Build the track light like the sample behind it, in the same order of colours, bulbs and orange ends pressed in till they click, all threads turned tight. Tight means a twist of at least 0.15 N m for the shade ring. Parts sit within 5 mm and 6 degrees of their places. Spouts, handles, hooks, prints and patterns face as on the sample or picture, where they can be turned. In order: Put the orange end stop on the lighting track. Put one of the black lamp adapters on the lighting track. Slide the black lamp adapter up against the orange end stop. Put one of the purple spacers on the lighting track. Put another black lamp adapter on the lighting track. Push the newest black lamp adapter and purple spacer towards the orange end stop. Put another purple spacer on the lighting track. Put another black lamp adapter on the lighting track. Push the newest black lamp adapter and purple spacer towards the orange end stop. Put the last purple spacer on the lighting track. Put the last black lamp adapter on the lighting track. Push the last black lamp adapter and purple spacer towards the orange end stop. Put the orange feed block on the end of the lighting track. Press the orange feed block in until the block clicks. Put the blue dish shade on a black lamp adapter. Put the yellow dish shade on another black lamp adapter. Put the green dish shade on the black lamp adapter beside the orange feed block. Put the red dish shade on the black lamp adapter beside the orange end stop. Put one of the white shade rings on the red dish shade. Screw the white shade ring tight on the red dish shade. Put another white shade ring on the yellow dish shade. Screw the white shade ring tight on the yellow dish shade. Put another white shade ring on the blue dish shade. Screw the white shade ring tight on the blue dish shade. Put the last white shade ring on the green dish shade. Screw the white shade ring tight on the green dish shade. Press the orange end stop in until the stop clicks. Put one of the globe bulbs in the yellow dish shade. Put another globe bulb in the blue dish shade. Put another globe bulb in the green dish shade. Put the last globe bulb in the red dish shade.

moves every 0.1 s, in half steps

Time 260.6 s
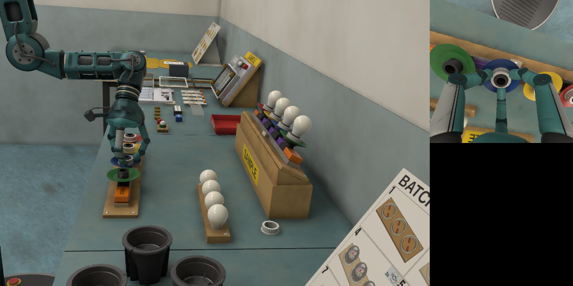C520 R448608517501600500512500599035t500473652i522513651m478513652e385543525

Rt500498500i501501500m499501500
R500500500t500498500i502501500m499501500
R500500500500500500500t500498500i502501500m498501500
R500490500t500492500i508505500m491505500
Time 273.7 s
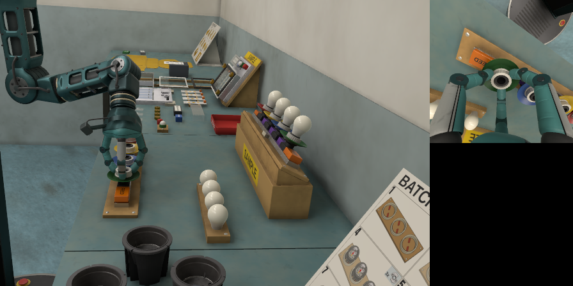C520 R451607495501600500495500600034t500475652i522512652m478513653e385564523

R500502500500560502500
hold
hold
hold
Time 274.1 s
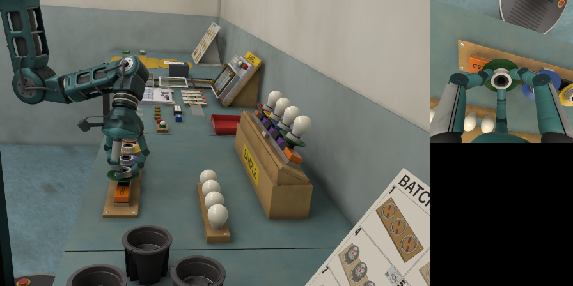C520 R451607495500600500513500599034t500475652i522513652m478513653e389564522

R500500498500500502500t500503499i496497499m505497498
R500498498t500501500i500500501m501500500
R500498500500500502500t500499500i501500500m499500500
R500498500500500502500t500498500i501501500m499501500
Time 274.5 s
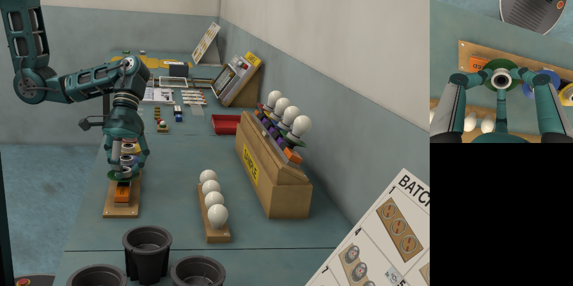C520 R451607495499600500513501599037t500473653i523513653m477514653e390564522

R500498500498500502500t500497500i502501499m498501500
R500498500497500504500t500497500i502501500m498501500
R500496500497500506500t500492500i507504500m493504500
R500496500499500506500t500489500i511506500m490506500
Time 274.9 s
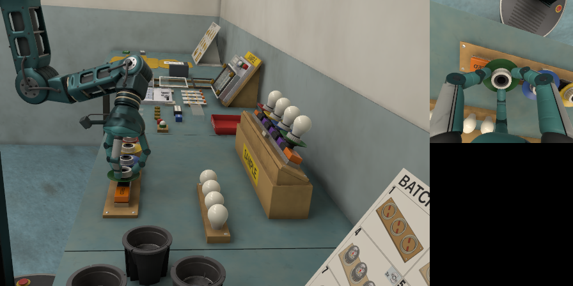C520 R451606495496600498513503599047t500468653i527516653m472516653e391563522

R498496498497500506500t500490500
R494498497497500508500
R490498497497500508500
R488500496497500506500m499500499
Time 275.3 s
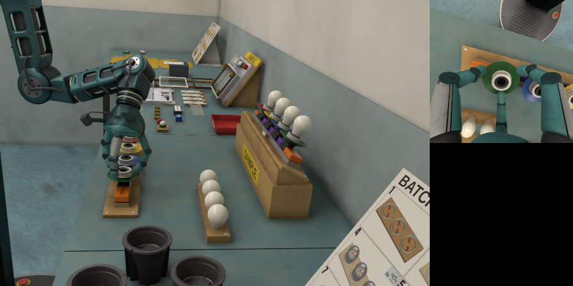C520 R449606494491600496513505599064t500460653i535520653m465520653e393563522

R487500494
R485500490
R489500474
R493500461
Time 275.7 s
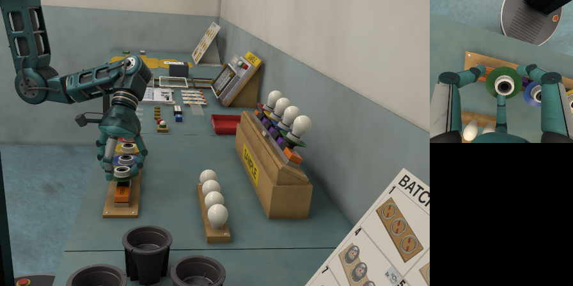C520 R447606490490599496512506599066t500460653i535520653m462522653e391563522

R484500457
R468500467m504498500
R455500488m505497500
R450498509
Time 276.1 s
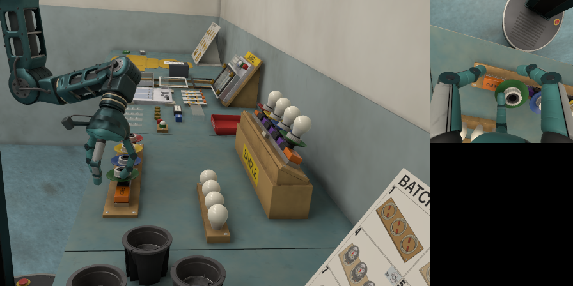C520 R440606485490599496513506599065t500460653i535520653m464521653e387564522

R457500532
R473500547m503498500
R495504554m499500500
R515504551
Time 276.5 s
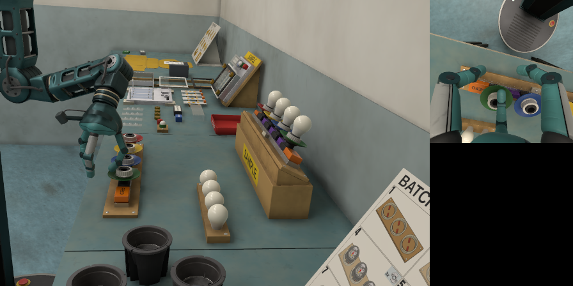C520 R436605494491599495513506599060t500460653i535520653m470517652e380564523

R535504535m495503501
R546504515m495503501
R550502487m493504501
R547500464m492505501
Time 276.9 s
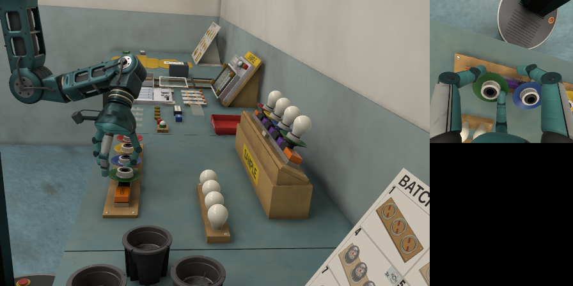C520 R444606496490599496511506599065t500460653i535520653m464520652e387564523

R532500446m494503501
R508502443
R484500453500502500500m501499500
R466498471m502499500
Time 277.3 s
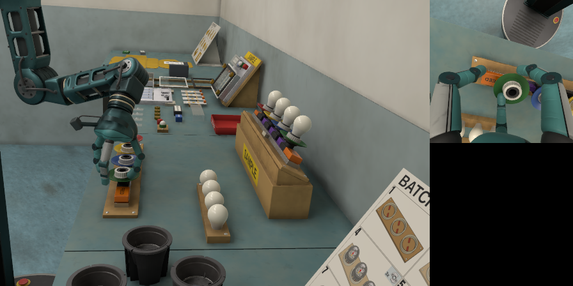C520 R445606486490599496513505599067t500460653i535520653m461522653e391563521

R457498492m503498500
R454500510m504498500
R459502531m506496499
R471502546
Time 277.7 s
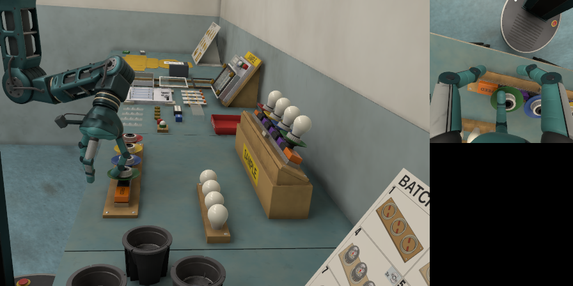C520 R436606488490599496514506599062t500460653i535520653m468518652e383564523

R492502555
R513504554
R535504537m496502501
R548504515m495503501
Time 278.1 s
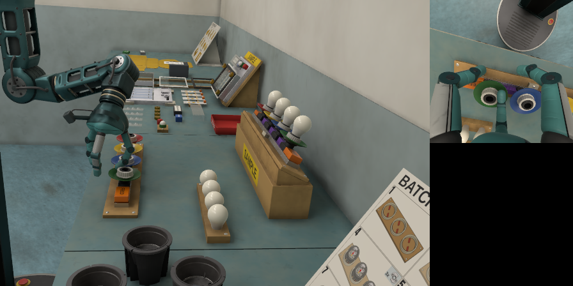C520 R439606497490599495513506599061t500460653i535520653m470518652e382564523

R550502487m494504501
R547500464m493504501
R530500448m496502501
R508500445
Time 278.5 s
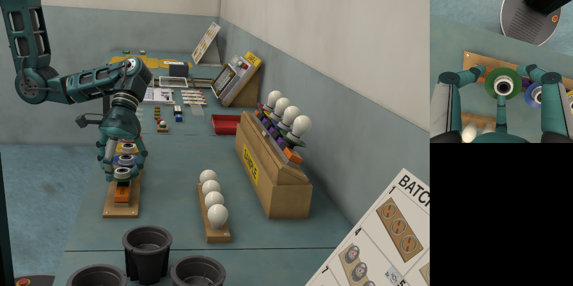C520 R447606490490599496512505599067t500460653i535520653m461522653e391563522

R484498455m502499500
R466498469m503498500
R457498490m504498500
R454498510m505497499
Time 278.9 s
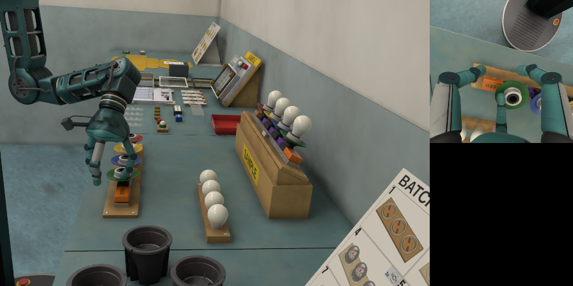C520 R440606485490599496513506599067t500460653i535520653m461522653e387564521

R459500531m506497499
R471502548m504497499
R492502555
R513504552
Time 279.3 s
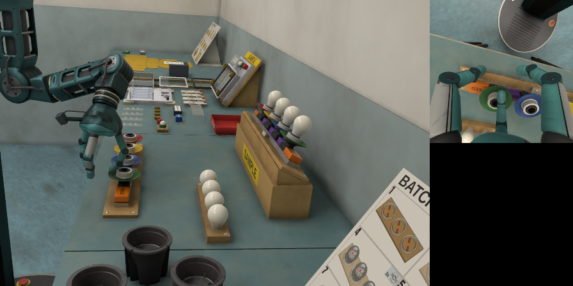C520 R436606494490599495513506599061t500460653i535520653m469518652e380564523

R535504535m497502501
R547502513m496502501
R548500487m494503501
R547500466m493504502
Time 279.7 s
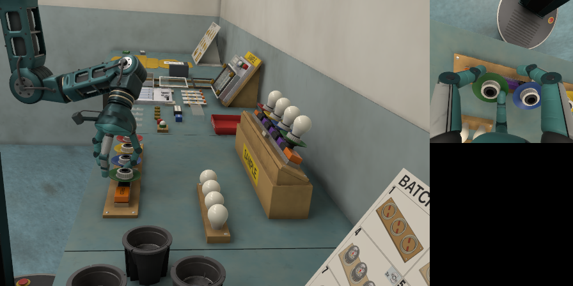C520 R444606496490599496512505599064t500460653i535520653m465520652e387564523

R531500466m495503501
hold
Rm501500500
R498498500
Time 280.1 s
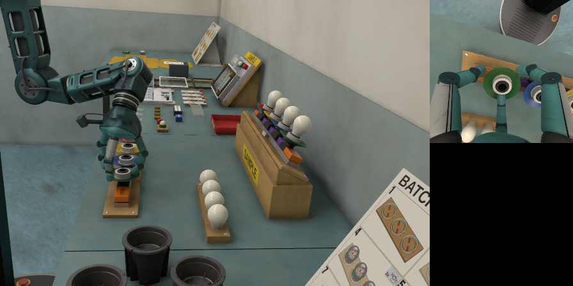C520 R447606493490599496513505599067t500460653i535520653m462522653e391563522

Rm502499500
Rm503498499
hold
Rm504498499
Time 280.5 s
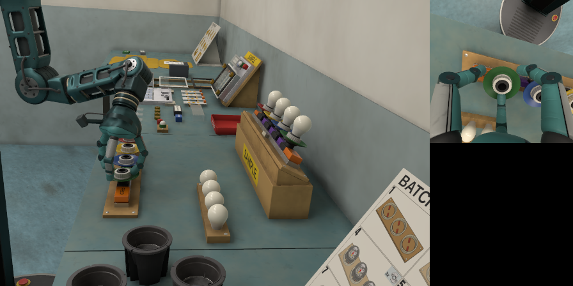C520 R447606493490599496513506599066t500460653i535520653m463521653e391563522

R500500498m504498499
R500498484
R498498469m504498499
R491500464
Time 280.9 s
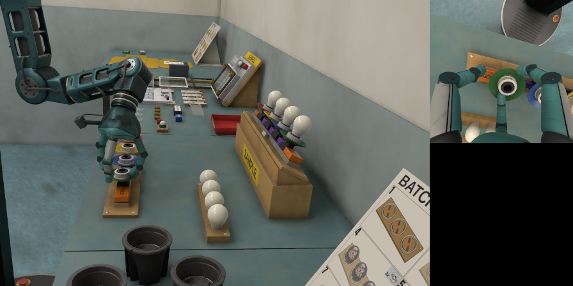C520 R447606489490599496513506599065t500460653i535520653m463521652e391563521

R478500467m505497500
R467498477
R461498491m505497500
R461500507m505497499
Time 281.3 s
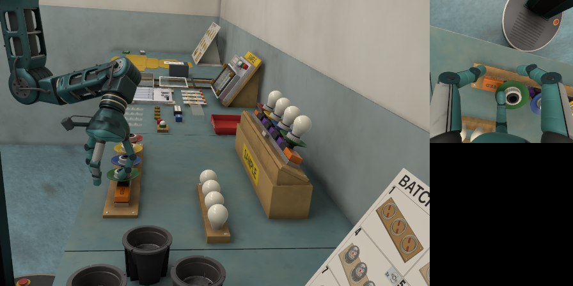C520 R440606485490599496513505599063t500460653i535520653m467519653e387564521

R463500519
R474500531m499501500
R484500540m497502501
R498500542
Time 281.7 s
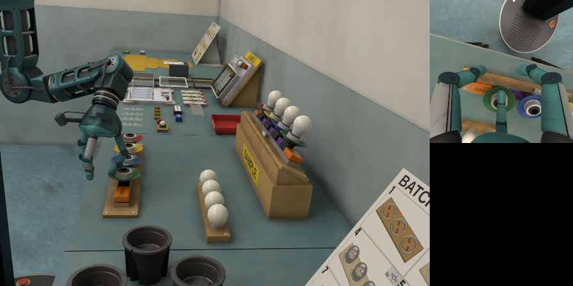C520 R435606492490599495513506599061t500460653i535520653m469518652e380564523

R508502542m496502501
R524502534m495503501
R533502523
R530498514m495503500
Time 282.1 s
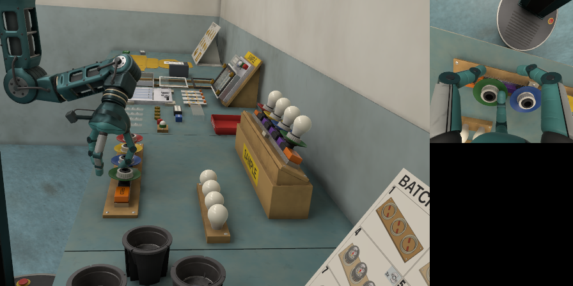C520 R440606498490599495513506599063t500460653i535520653m466519653e383564523

R527494508502498498500
R533494495505482495500m496502500
R541498481508462489500m499501500
R537502479508442489500m502499500
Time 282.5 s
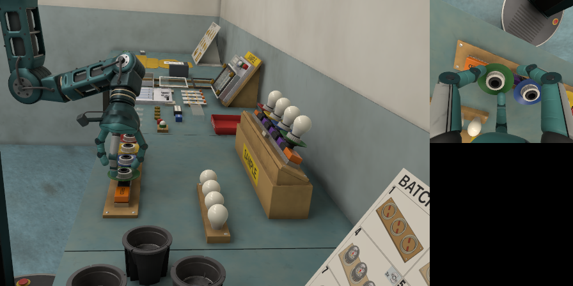C520 R448605496496600498494502600066t500460653i535520653m463522653e386564523

R527502484507430491500
R513500492505424495500
R505500497503424496500
R500500500500424498500
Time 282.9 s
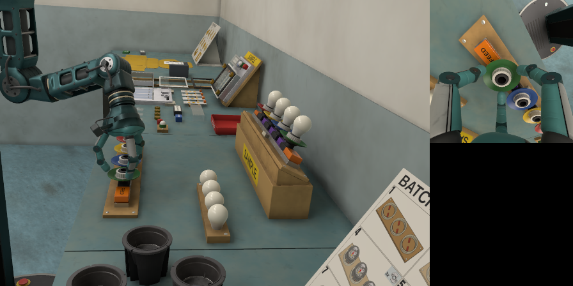C520 R451606495499600500442499582065t500460653i535520653m465520653e380564523

R500500500500428498500
R500500500500452498500
R500500498500478500500
R500500498500492500500
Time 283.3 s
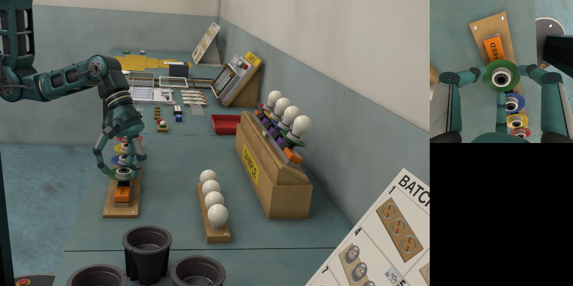C520 R451605495499600500421499561064t500460653i535520653m465520653e376564525

hold
hold
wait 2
R496502499495540509500
R494502499490578515500
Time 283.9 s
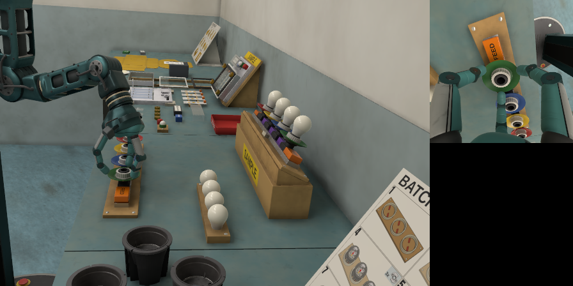C520 R450606495497600499427498568064t500460653i535520653m465520653e378564524

R498500500489594509500
R500500500492596503500
R502498500492594499500
R500498500492588497500
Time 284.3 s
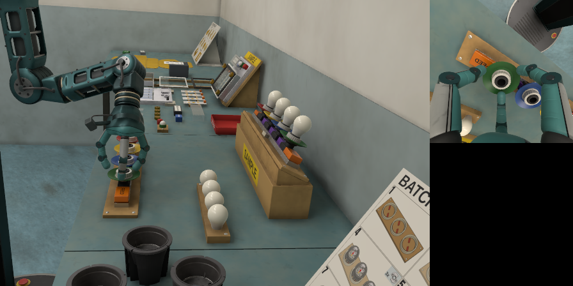C520 R450606494492600497488502599064t500460653i535520653m465520653e389564522

R496502499494556499500
R490506497495522503500
R486504496
R485502492
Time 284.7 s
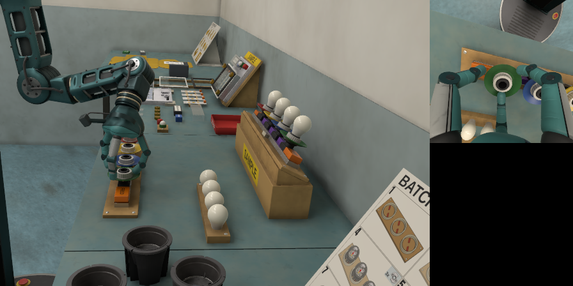C520 R448606494490599495513506599064t500460653i535520653m465520653e392563522

R491500481
R498500469
R495498465
R485498466m503498500
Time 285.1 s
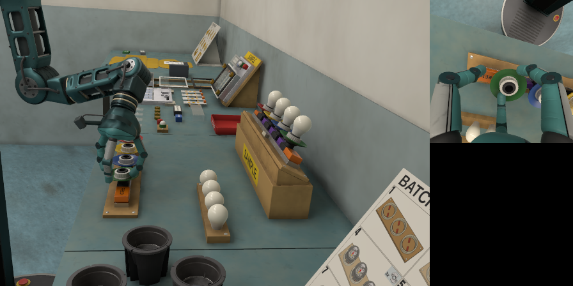C520 R447606489490599496513506599066t500460653i535520653m463521653e391563521

R473500476m503498500
R465500487
R464498501m503498499
R464498509
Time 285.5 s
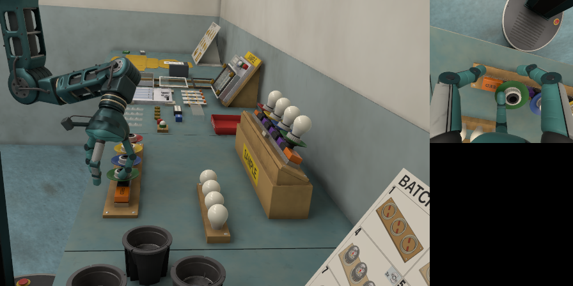C520 R440606485491599496513506599064t500460653i535520653m465520653e386564522

R469496508
R478494499
R512494486m499501500
R547498480
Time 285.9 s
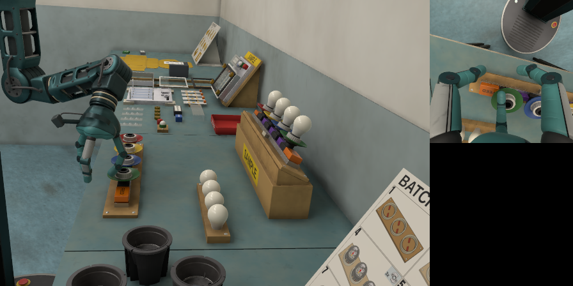C520 R437605485490599495513506599063t500460653i535520653m467519652e383564522

R565500499
R561502523500496500500
R541502542505480495500
R522502547508462489500
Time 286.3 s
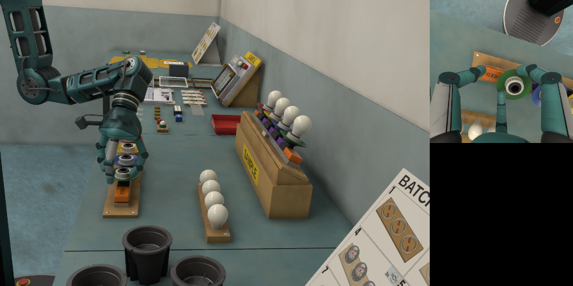C520 R449605488491600496507504600063t500460653i535520653m466520652e392563521

R508500542510444487500
R504500531508430489500
R502500514505424495500
R503500505502424498500
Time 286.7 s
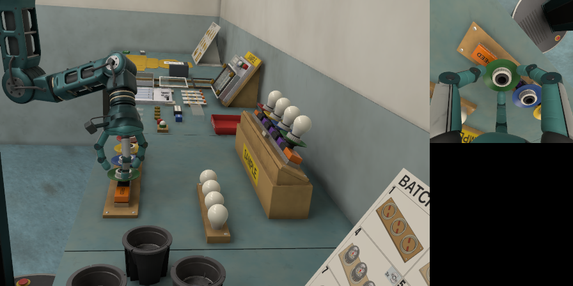C520 R450605495499600499461500592063t500460653i535520653m466520652e381564523

R502500500502424500500
R500500500500428500500
R498500500500452498500
R500500500500478498500
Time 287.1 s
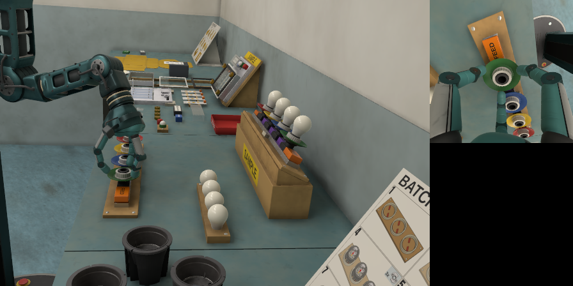C520 R451605495499600500422500563063t500460653i535520653m466520652e376564524

hold
hold
R500500500500500500500
hold
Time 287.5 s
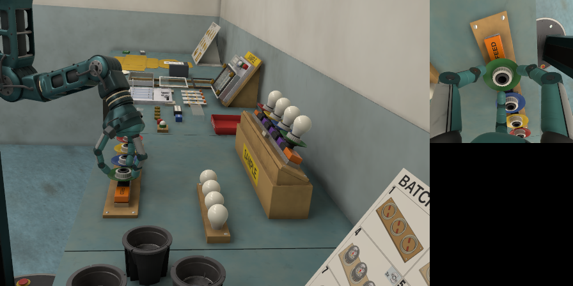C520 R451605495500600500421500561063t500460653i535520653m466520652e376564525

hold
R498504502t500506500i495497500m504498501
R500508502t500512500i490494500m509495501
R500508502t500513500i490494500m510494501
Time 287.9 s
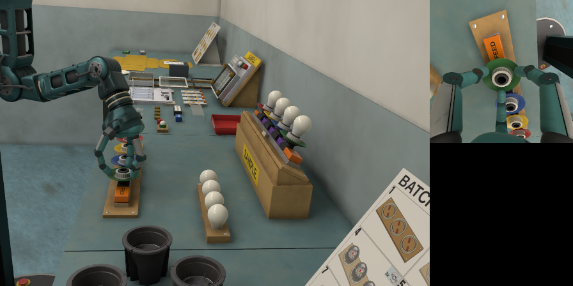C520 R451606495500600500421500561050t500467653i529517653m470517653e376564525

R500508500t500513500i489494500m511494500
Rt500512500i489494500m511493500
R500504500t500506500i491495500m506497500
R500504500t500504498i496498498m506497497
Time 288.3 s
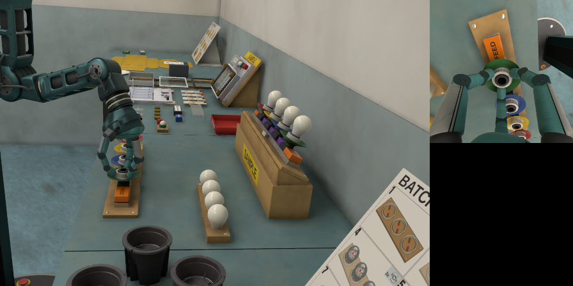C520 R451607495500600500421500561035t500476654i522513654m477513654e375564525

Rt500511494i486492492m515491492
Rt500519490i478487486m524486486
Rt500521490i476486486m526485485
Rt500520491
Rm525486486
hold
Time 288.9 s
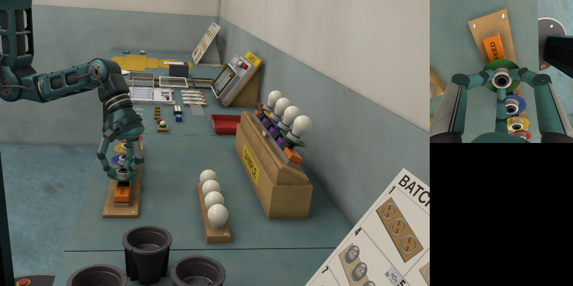C520 R451608495500600500421500561032t500477652i522512652m478513652e375564525

Rt500514494i483490492m518489491
R500500500500508500500t500516493i481489490m520488489
R500500500500516500500t500518492i479488489m523487488
R500502500500520500500t500516493i481489490m521488489
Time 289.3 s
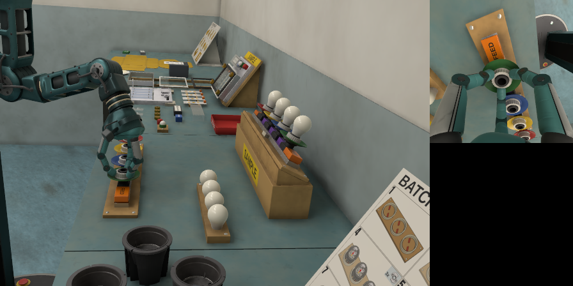C520 R451608495500600500425500567033t500477652i522512652m478513652e376564525

R500502500500522500500t500514494i483491492m518489491
R500500500500522500500i482490491m519489490
R500500500500524500500t500517493i480489490m521487489
R500502500500536500500t500515493i482490491m519488490
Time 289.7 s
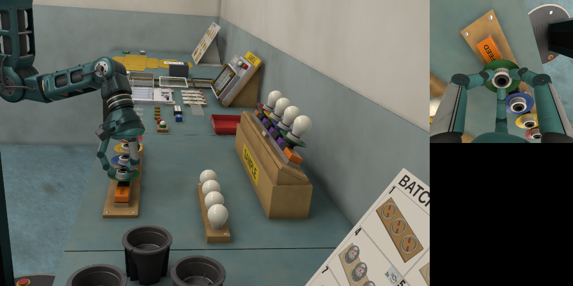C520 R451608495500600500438500579033t500477652i522513652m478513652e377564524

R500502500500548502500t500514494i483491492m518489491
R500500500500544502500t500516493i481489490m520488489
R500500500500532500500t500518492i479488489m523487488
R500502500500524500500t500520491i476487487m525485486
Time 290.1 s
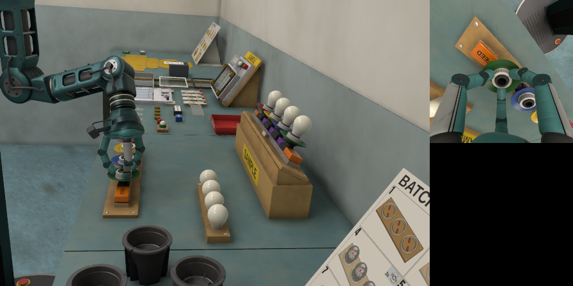C520 R451608495500600500463500593033t500477652i522513652m478513652e381564523

R500500500500520500500
R500500500500520500500
R500502500500522500500
R500500500500494500500
